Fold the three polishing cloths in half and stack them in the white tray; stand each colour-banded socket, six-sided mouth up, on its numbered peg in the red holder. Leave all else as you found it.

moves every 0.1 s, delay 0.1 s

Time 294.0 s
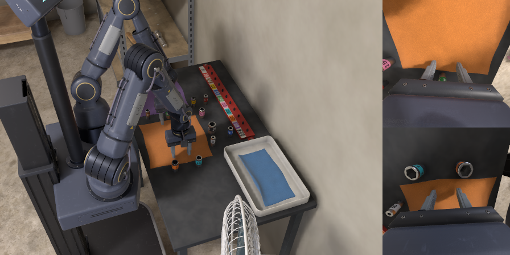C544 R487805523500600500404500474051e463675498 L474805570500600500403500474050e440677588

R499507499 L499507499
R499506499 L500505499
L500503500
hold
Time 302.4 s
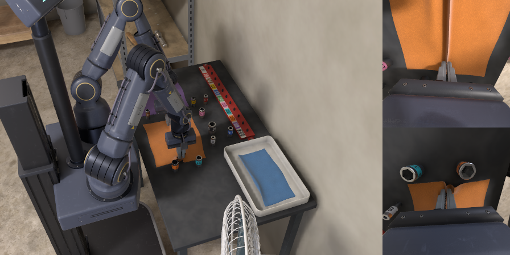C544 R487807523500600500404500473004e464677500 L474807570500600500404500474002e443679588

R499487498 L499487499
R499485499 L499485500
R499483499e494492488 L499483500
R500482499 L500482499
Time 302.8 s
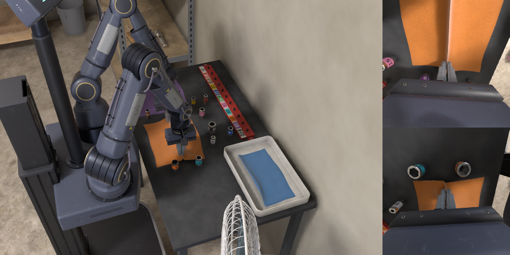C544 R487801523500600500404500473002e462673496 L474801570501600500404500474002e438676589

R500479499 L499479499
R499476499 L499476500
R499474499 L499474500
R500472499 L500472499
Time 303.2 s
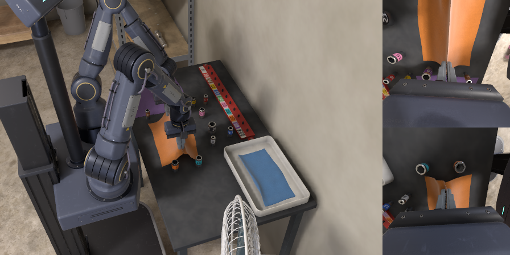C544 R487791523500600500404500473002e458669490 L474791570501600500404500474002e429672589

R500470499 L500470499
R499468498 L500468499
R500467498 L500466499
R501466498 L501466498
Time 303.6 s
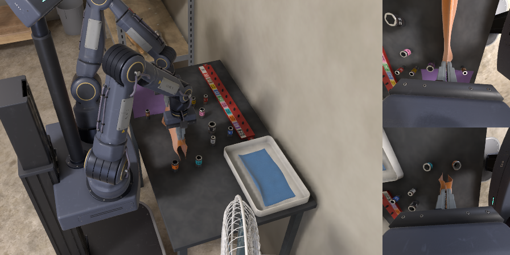C544 R487778522500600500404500473002e452664481 L475778570501600500404501474002e419668589

R507468494 L507468495
R515472490 L514472491
R522483487500500499500 L521483487501500499500
R527492484500500497500 L526492485501500497500
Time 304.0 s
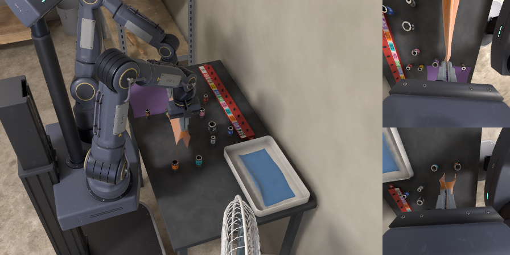C544 R492765520500600501404500473002e449662472 L479765567501600500404501474002e413667587

R529497482501500496500 L529497483501499496500
R530499482501500496500 L529499483501499496500
R531500482501499495500 L530500482502499496500
R531500483501499495500 L529501483502499496500
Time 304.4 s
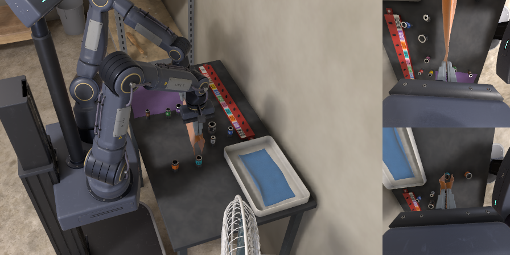C544 R505764513505600502404506473002e452662469 L492764560506600501404506473002e423668585

R530500482501500495500 L529501483501500495500
R530500482501500495500 L529500483501500495500
R530500482501499496500 L530500483501499495500
R530500483501499496500 L529500484502499495500
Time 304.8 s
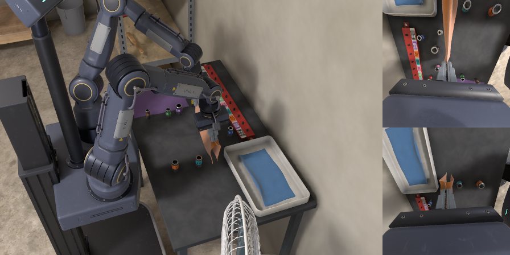C544 R519764505512599504405512472002e456663467 L505764552512599503405512472002e434671581

R530500483501500495500 L529500484502499496500
R530499482501500495500 L530500483501499496500
R529500482501500496500 L529501483501500495500
R531500482501499495500 L529500483501500495500
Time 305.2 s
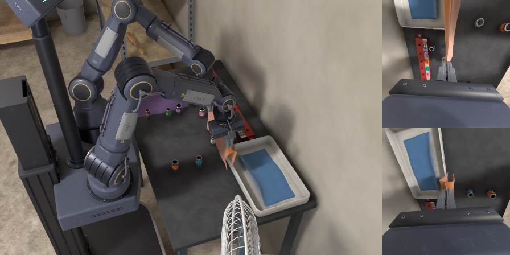C544 R533764498518598506406518472002e461665466 L519764544517598505406518471002e443675575

R530499483501499495500 L529500484502499495500
R530499483501500495500 L530500484502499495500
R530500483501500495500 L530501484501499495500
R530500484501499496500 L529501485501500496500
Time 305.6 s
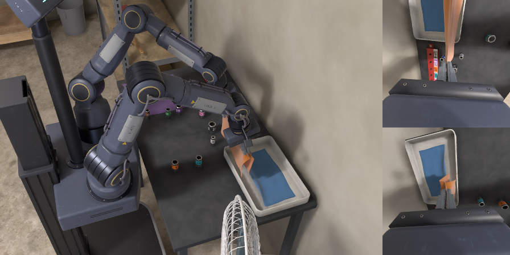C544 R546764490524597508407525472002e467667465 L532764537523597508407525471002e452679568

R531500485501499496500 L530501486502500496500
R532501487501500495500 L531501487502499495500
R531501489501500495500 L531502490501499495500
R529502491501500496500 L530502492501500495500
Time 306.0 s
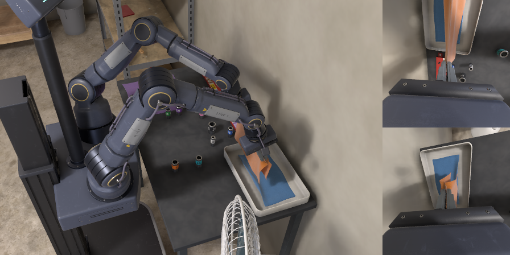C544 R560765484529595510409531471002e474671464 L545765530529595510409530471002e460686560

R529502493501499496500 L529503494501500495500
R527503494500499496500 L526504496501499496500
R525503496501500496500 L524504497501499497500
R523502497501500496500 L523504498501500497500
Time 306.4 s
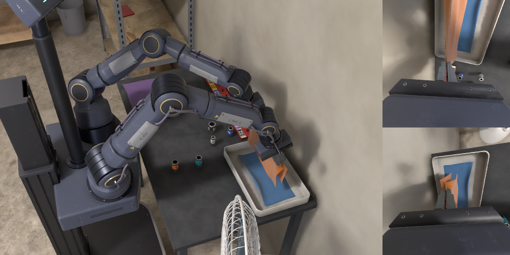C544 R573767481534593511411535471002e482677464 L558767527534594511411535471002e467695554

R520502498500500497500 L520503500501500496500
R517502500500500497500 L517502501
R516502500501500497500 L516502501501500497500
R514502499 L514503501
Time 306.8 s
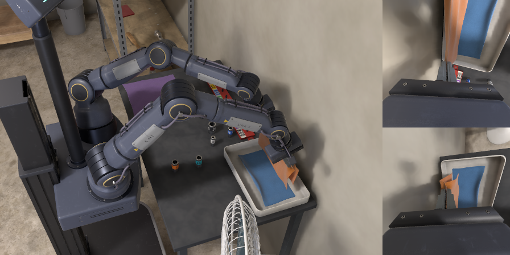C544 R582768480537592513413539471002e488682465 L567768526537592512413539471002e472703550

R511501500500500498500 L511502501501499498500
R509501500500500498500 L508501501501499498500
R507500500500500498500 L506500501
R505500500 L505500501
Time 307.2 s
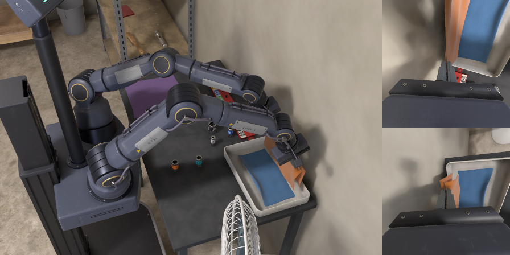C544 R588769480539591513414541471002e492685465 L572769526539591513414541471002e475709546

L502500501500500499500
R500499500
hold
hold
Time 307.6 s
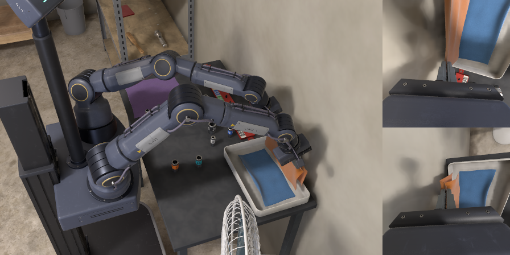C544 R589770480540591513414542471002e493686465 L573770526540591513414542471002e476711545

hold
hold
hold
hold
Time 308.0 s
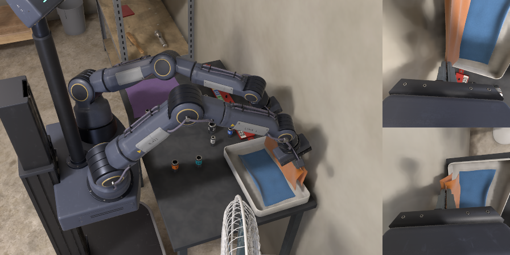C544 R589770480540591513414542471002e493686465 L573770526540591513414542471002e476711545

hold
hold
hold
hold
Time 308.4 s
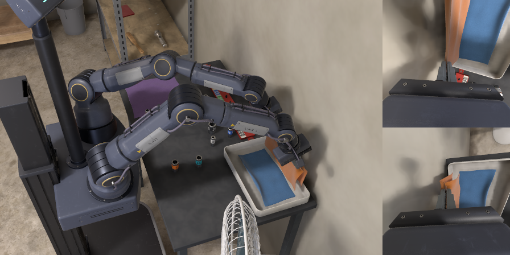C544 R589770480540591513414542471002e493686465 L573770526540591513414542471002e476711545

hold
hold
R499501500500500499500 L499501502
R499504501 L499504502
R500507501500500499500 L500508502501500499500
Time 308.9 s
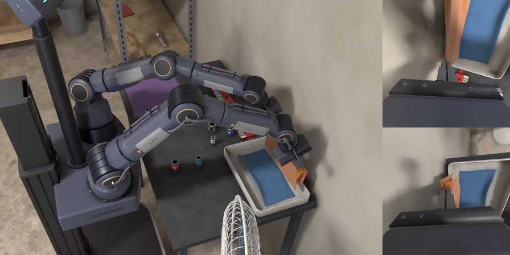C544 R589770480540591514414542471002e493686465 L573770526540591513414542471002e476711545

R501510501500500498500 L500510502501500498500
R501512501501500497500 L500513502501500497500
R499514501501500497500 L499514502501500497500
R495513499500500497500 L495513500501500498500
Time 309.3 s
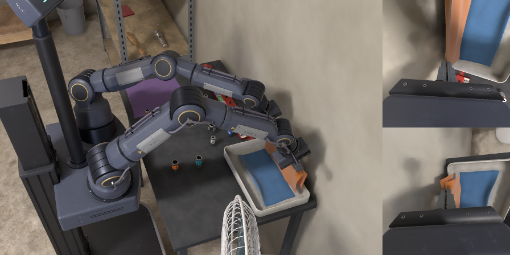C544 R590775480542590514415544471002e494688464 L574775526542590514415544472002e476712546

R491511498500500497500 L490511499501500498500
R487508496501500497500 L486508497501500497500
R485507495 L485507496501499497500
R486507496501500498500 L485507496501499498500
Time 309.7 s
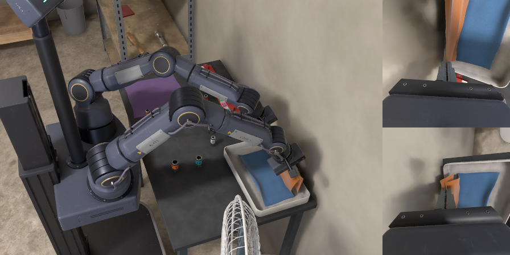C544 R587780479545588515417548472002e493687463 L571780526545588515417548472002e474708547

R487508497501500497500 L486508497501500498500
R487509496 L486510497501500498500
R487509496500500498500 L487509498501500497500
R487510496500500497500 L487510497
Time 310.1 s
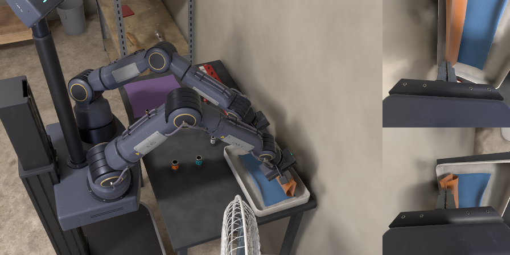C544 R581784478548586517418551472002e491685459 L565784524548586516419551472002e472703545

R488510496501500497500 L487510497501500498500
R488510496501500497500 L488510497501500497500
R488510496 L488510497
R488510497500501498500 L487511498501500498500
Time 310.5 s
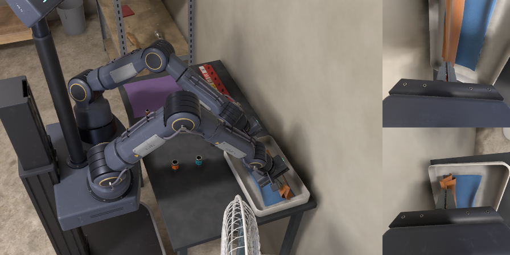C544 R576789476551584518421554473002e491684455 L560789522552584517420554473002e469700542

R488510497501501497500 L487511498501500498500
R488510496501500497500 L487510497501499498500
R488510496501500497500 L487510497501500497500
R488509496 L488510497501500497500
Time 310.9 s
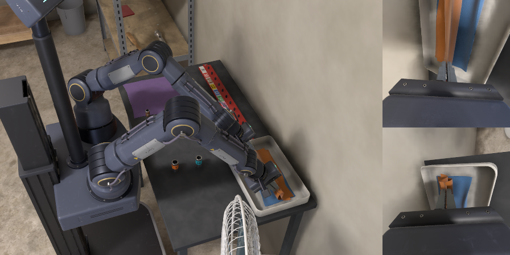C544 R571794474554582518422557474002e491685451 L555794520554582518422557474002e467698537

R489509497500500498500 L489509498
R491508497500500498500 L490508498501500499500
R492507498500500498500 L491507499501500498500e498501492
R493505498 L492505499e498501492
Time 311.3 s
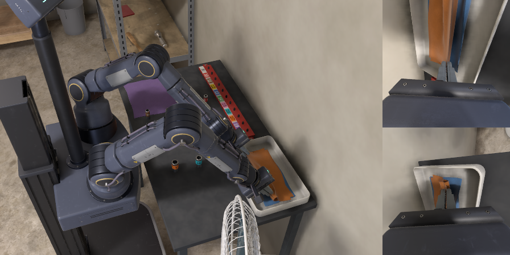C544 R567798473556580519424560474002e491687446 L551799519556580519424560474002e465698531

R494504499501500499500 L494504500e498502492
R496503499 L495503500500500499500e499502494
R496502499500500499500 L496502499e499502496
Le500502498
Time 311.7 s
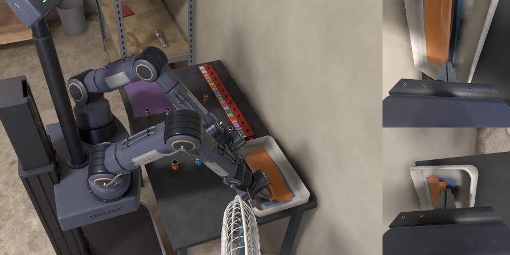C544 R564801472558579520425561475002e492688442 L549801518558579519425561475002e464698528

L498500501
hold
hold
R497499499 L498499500
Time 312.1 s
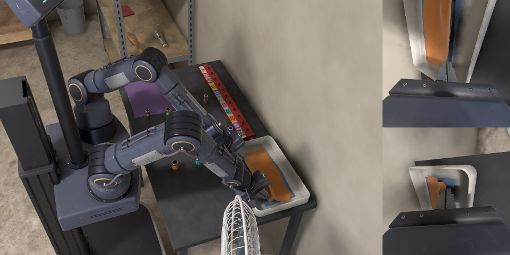C544 R564801472558579520425561475002e492688442 L548801518558579519425561475002e464698528

R495498498 L496498500
R494498498 L495498500
R494498499 L496499500
R495499499 L497499500
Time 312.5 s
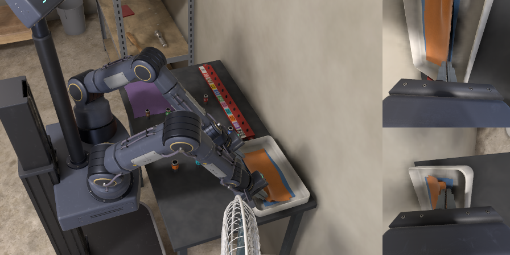C544 R562801471558579520425561475002e491688441 L547801517558579519425561475002e463698527

R496499499500500500514 L497499501501499500515
L497499501501499500514
L498500501500500500500
hold
